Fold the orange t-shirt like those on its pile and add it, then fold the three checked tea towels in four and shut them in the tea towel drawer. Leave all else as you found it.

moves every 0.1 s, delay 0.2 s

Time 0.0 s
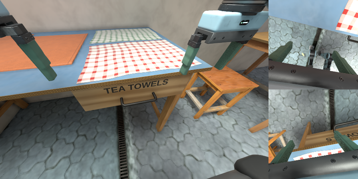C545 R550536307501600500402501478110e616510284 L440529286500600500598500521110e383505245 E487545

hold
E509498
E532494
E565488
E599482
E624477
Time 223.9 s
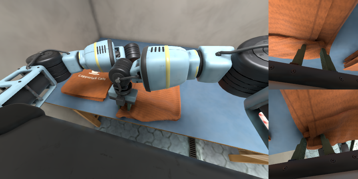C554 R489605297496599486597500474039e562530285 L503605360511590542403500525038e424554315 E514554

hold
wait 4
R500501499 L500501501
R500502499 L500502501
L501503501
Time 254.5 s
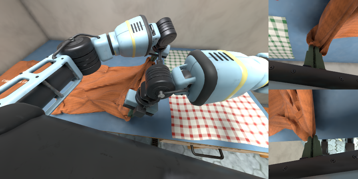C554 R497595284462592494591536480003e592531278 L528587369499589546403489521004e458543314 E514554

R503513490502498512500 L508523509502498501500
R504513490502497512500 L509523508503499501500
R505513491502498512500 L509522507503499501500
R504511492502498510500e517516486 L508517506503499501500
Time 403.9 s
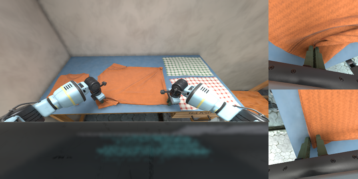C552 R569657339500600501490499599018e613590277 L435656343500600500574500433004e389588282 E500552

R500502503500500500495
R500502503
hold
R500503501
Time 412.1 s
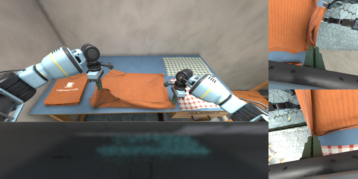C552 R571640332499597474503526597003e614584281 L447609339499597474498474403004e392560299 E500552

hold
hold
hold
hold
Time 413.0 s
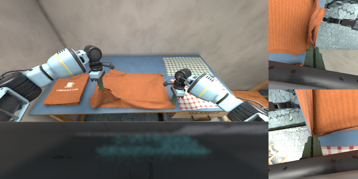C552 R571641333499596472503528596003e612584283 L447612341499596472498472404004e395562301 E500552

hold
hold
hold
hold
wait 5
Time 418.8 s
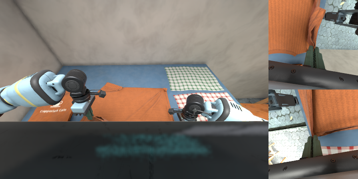C552 R568641285498596472502529596003e632581257 L443612293499596472498472404004e373564281 E500552

L500500501
R500500502499500500500 L500501505499500500500
R500500504498500500500 L500504510498500500500
R499502506496500500500 L500510514496500500500
R499504506495500500500 L500514517494500500500
R500505505494500500500 L500516519494501500500
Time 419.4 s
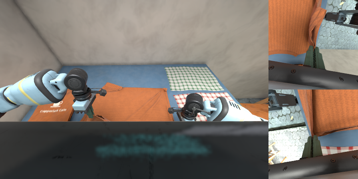C552 R568642286498595470502530595003e631581258 L443613296499595470498470405004e374564281 E500552

R500506505494500500500 L500516519494501501500
R500506506494500500500 L500516519494500501500
R500506507494500500500 L501517519494500500500
R500505507494500500500 L501517518495500500500
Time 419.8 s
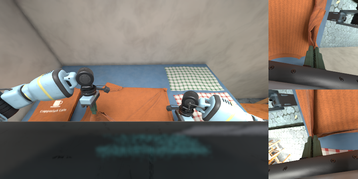C552 R568644288498592461502539592003e628584261 L443620304498592461498461408004e378568285 E500552

R500506506494500500500 L500517518495500500500
R500506506495500500500 L500516519495500500500
R500506506495500500500 L501517518495500501500
R500505506494499500500 L501517518495500501500
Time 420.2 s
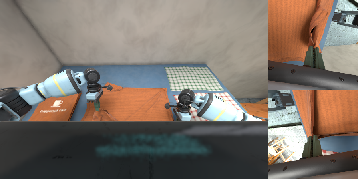C552 R568646291498588453502547588003e625587265 L444627312499588453498453412004e384571290 E500552

R500506506494500500500 L500518518495500500500
R500506506495500500500 L500518518495500500500
R500506506495500500500e493500510 L501518517495500500500
R500505506495500500500e493498512 L501518517495500500500
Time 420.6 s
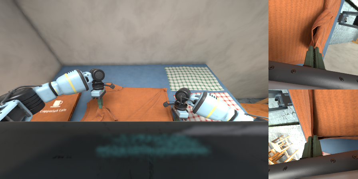C552 R568649294498584446502554584003e621589268 L444635320498584446498446416004e392575294 E500552

R501505506495500500500e493498511 L500518517495500501500
R500505505495500500500e493499510 L500519516495500501500
R500504505495500500500e493499510 L501519516495500500500
R500504505495500500500e493499510 L501520516496500500500
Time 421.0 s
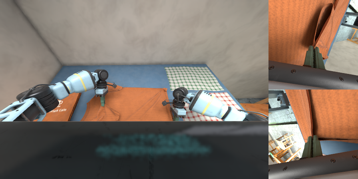C552 R568651296498579439502561579003e618589273 L444643328498579439498439421004e403578299 E500552

R500504506496500501500e493498510 L500519516496500501500
R500503504496500500500e494498509 L500515513497500501500
R501502503e496497507 L500509508498500500500
R500501501499500500500 L499505504
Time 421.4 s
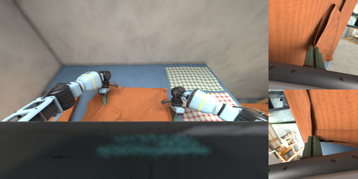C552 R568653298497575434502566575003e615588277 L445651334498574433498433426004e420580304 E500552

hold
hold
L500501500500500501500
L500500500
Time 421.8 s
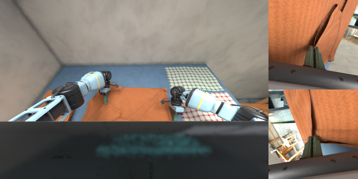C552 R568653299498574433502567574003e614588279 L445653336498574432498432426004e429581305 E500552

hold
hold
R500501499
R500502499
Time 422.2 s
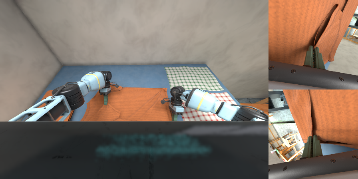C552 R568653299498574433502567574003e614588279 L445653336498574432499432426004e429581305 E500552

hold
hold
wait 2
R501497502 L499500500
R501495503499500500500
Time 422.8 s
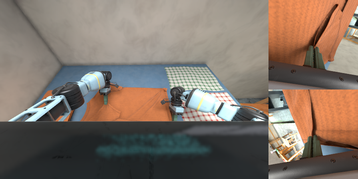C552 R568654299498574433502567574003e614588279 L445653336498574432499432426004e429581305 E500552

R502495506499500501500 L499500500
R502496508499499501500e498495508 L499501500500501500500
R502498509498499500500e496493510
R501500510498500500500e494495510 L499501501
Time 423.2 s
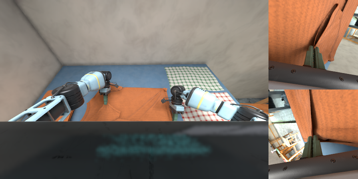C552 R569652301497573432501568573003e614587279 L444653336498574433498432426004e429581305 E500552

R501502509e493498508
R501505507498500500500 L500502500
R500506504
R500505502499500500500
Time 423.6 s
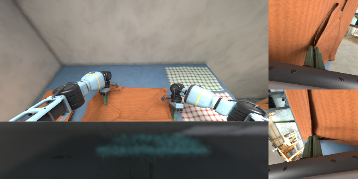C552 R569652304497572430501570572003e611585283 L444653336497574433498433426004e430581305 E500552

R500503501 L500500500
hold
hold
hold
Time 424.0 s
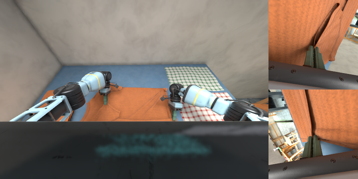C552 R570654305497571429501571571003e609586285 L444654336497574433498433426004e430581305 E500552

hold
L500501499
L500502498
hold
L500501500
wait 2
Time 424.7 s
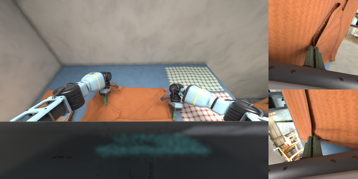C552 R570654305497571429501571571003e609586285 L444654336497574433498432426004e430581305 E500552

hold
R500498498500500500513 L500498498500500501512
R500497496e505495500 L500497496
R500497497 L499497496
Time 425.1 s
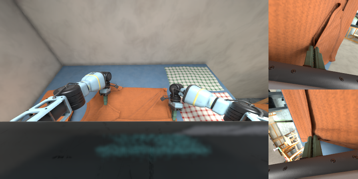C552 R570654305497571429501571571003e609586285 L444654336497574433498433426004e430581305 E500552

R500498501 L500498500
R500496509 L501494509502499500500
R501492518501500500506e493492511 L502489518505500500506
R501485524504500500500 L500484523509500499500
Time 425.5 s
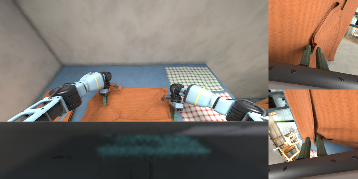C552 R570653305497571429501571571016e611585285 L444653335496574433499433426016e426581304 E500552

R501480526509500500503 L500480523513500499503
R501477526513500499500 L498478518515499500500
R500473527515500499500 L498475514515498500503
R500471528515500499500 L497474510514497500500e463484496
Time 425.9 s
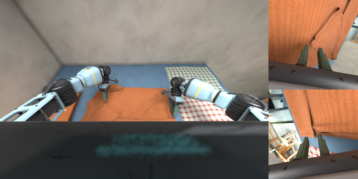C552 R570646315497577436501564577025e609580288 L444646344497583445498445417025e423576306 E500552

R500471529516500500505 L497473510513497501500e468483496
R499470531516500500500 L496473510513497501500e472484495
R499471531515500499500 L495473511513497500503
R499470533514501499500 L494471513511495500500
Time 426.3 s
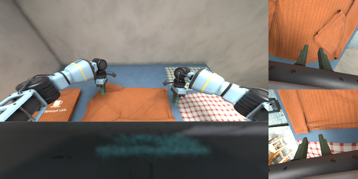C552 R570633327498589455502545589030e613573289 L443634349498593463503463407028e407569304 E500552

R499472534512501500500 L495472515509493501500
R499473536510500500500 L494472518508492501500
R498473537510500499503 L493472520509492501500
R498473538511501499500 L492472522509492501500
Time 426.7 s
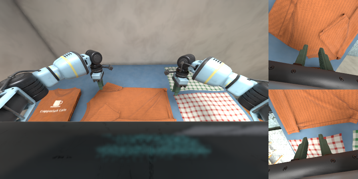C552 R570621341499596474503526596030e614566292 L441622355499598479511479403031e399564303 E500552

R498472540511501500500 L492472524508493500503
R499473542511501500500 L491471527508493500500
R498475541510500499500 L491472527508493501500
R498480533508500499500 L493477522507494501500
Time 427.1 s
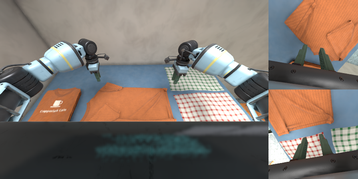C552 R569609358499599489504511599033e609560298 L437610364500600491522491403034e398558303 E500552

R499486524506500499500 L494484516505495501500
R500493512 L497493508
R500498503501500500500 L499497503
R500500500
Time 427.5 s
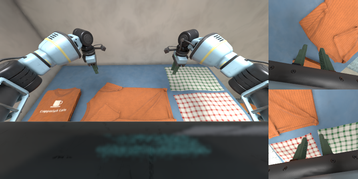C552 R568601371500600499504501600033e602555303 L434601373499600500530500405034e399553305 E500552

hold
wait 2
R500501500 L500501500
R500502501 L500502501
R500502501
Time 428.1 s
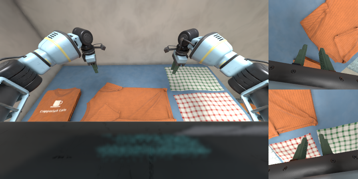C552 R568601371500600500504500600033e602554303 L434601373499600500530500405034e400552305 E500552

R500501501
hold
hold
R500502500 L500502500
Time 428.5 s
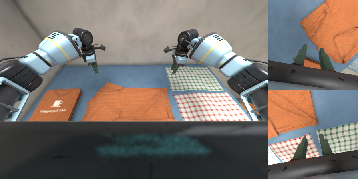C552 R568602372500600499504501600033e602555303 L434601373499600500530500405034e400553305 E500552

R500512499499500500500e502507502 L500512500498500500500e500510503
R500523499498500500500e505516505 L500524500497500500500e498524506
R500530499497500500500e510525508 L500531499e492537508
R500526501e513528509 L500526500499500500500e489540508
R500525500e513530507 L500525500e490541507
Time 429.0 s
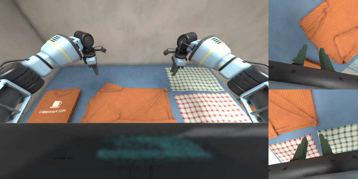C551 R568606369500600497504503600033e602557302 L434606371499600497530497405034e400556304 E500552

R500522500e511529506 L500523500e492538506
R500519500e509526506 L500519500e493533505
R500518500e508525505 L500517500e494531505
R500518500e507526505 L500518500e495531505
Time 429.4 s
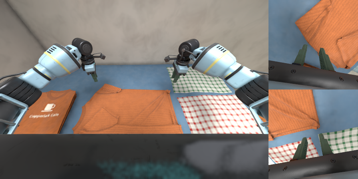C552 R568608357500600496504504600033e607559293 L434608359499600496530496405034e396564295 E500552

R500519500e506527504 L500520500e496532504
R500519500e505526504 L500519501501500499500e497531504
R500517501501500500500e504525503 L501517501e497529503
R500517501e504524503 L500517500e498527503
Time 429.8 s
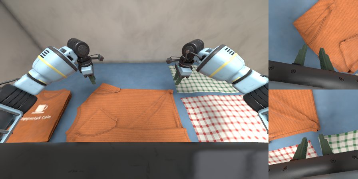C552 R568605349500600497504503600033e610559287 L434605351499600496530497405034e394566289 E500552

R500517501e504523503 L500517500e499527503
R500520500e503524502 L500519501501500500500e500529503
R500518500e503524502 L500518501e501528503
R500516500501500500500e502523502 L500516500e501526503
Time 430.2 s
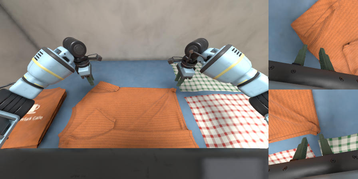C552 R568602344500600498504502600033e612559284 L434601346500600497530497405034e393567286 E500552

R500512501e502521502 L500513500e502524503
R500507501e501514502 L500508500e502518502
L501502501501500500500e502509501
R500500500
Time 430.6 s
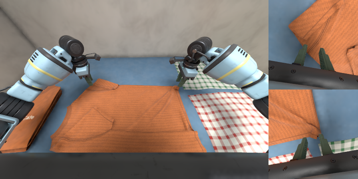C552 R568599341500600499504501600033e613559281 L434598343500600498530498405034e394569283 E500552

hold
R500502500500500500500
hold
L500501500500501500500
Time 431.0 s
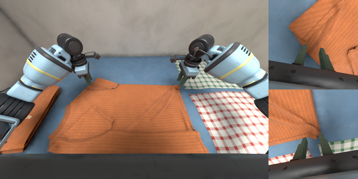C552 R568597340500600499504501600033e613558281 L434597343500600499530499405034e394569283 E500552

R500502500 L499501501500504500500
R500503501500500500503 L499502502500508500500e497493501
R500503501 L499503504500512500500e495488502
R500503501 L499503505500515500500e494486502
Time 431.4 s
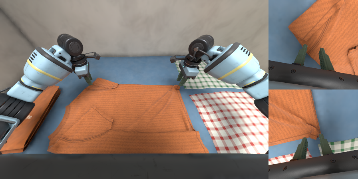C552 R568598340500600499504501600033e613558281 L434597343500600499528499404034e394569283 E500552

R501504501 L499504504500515500500e494487501
R500504502501500500500 L499503504500515500500e496489501
R500504502 L499504504500516500500e498493501
R500504501 L499505504500516500500
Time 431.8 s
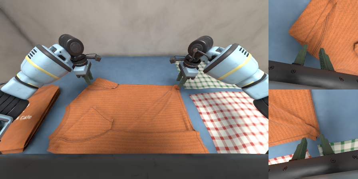C552 R568599341500600499504501600036e613559281 L434598344500600499508499400034e392563284 E500552

R500504502 L499505504500515500500
R500504502500500500503 L500505504500515500500
R500505502 L500505504500516500500
R500505502 L500505504500516500500
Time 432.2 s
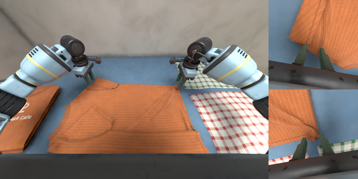C552 R568600342500600500504500600036e613559281 L433600346499600499485499401034e392561284 E500552

R500504502 L500505504500515500500
R500504501 L500506504500515500500
R500505501 L500506503500515500500
R500506502 L500506503500515500500
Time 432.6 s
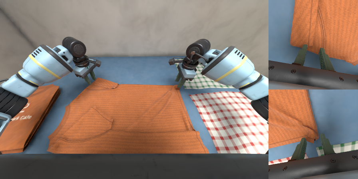C552 R568602343500600500504500600039e612560281 L433602348499600499462499407034e393561285 E500552

R500506502 L501507503500516500500
R500506502 L501507503500515499500
R501504501 L500506502500511499500
R501503500 L499504501500507500500
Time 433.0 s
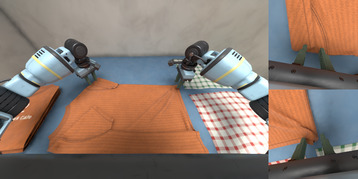C552 R568604343500600500504500600039e612561281 L433605349499600499442499419034e393562285 E500552

hold
R500501500
hold
hold
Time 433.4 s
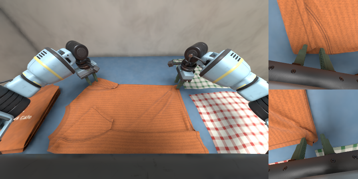C552 R569606344500600500504500600039e611561281 L433607350500600499433499426034e394562285 E500552

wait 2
R500498500 L500499500
R500497500 L500497500
R500496500 L500496500
R500497500 L500496500
R500498500
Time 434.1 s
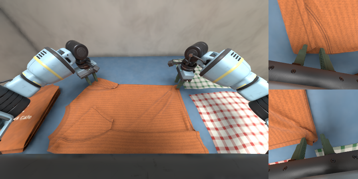C552 R569605344500600500504500600039e611561281 L433606350500600499433499426034e394562285 E500552

hold
hold
L501501501500503500500
R500502500 L501502501500506500500
